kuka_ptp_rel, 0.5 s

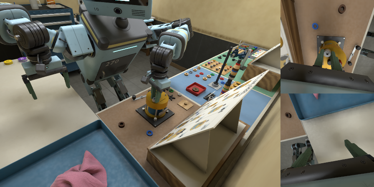R joints 68 128 -22 131 124 -82 20, 294 -439 211, 0 0 -100, 0 -100 0, 110. L joints 145 -3 -104 74 -66 82 152, 513 -76 134, 0 0 -100, -98 18 0, 22. Torso joints 290. Base. Camera 862 -513 577, -57 55 -61, 66 75 6

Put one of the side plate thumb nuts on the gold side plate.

L: PTP_REL {A1 -0.34, A2 0.24, A3 -0.31, A4 0.88, A5 -0.38, A6 -0.65, A7 0.52}
L: GRIP(13.0)
